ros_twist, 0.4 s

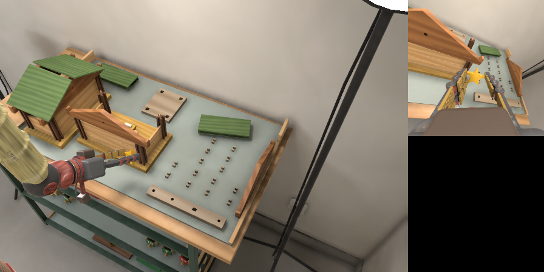R 613 21 166, 84 2 -55, 31 -84 45, 46. Base. Camera 312 -569 1025, 47 43 -77, 68 -73 0

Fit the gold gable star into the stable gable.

twist: {linear: {x: -0.063, y: 0.200, z: 0.023}, angular: {x: 0.44, y: -0.80, z: 0.23}}
gripper: {position: 0.036}
cmd_vel: {linear: {x: 0.000, y: 0.000}, angular: {z: 0.000}}
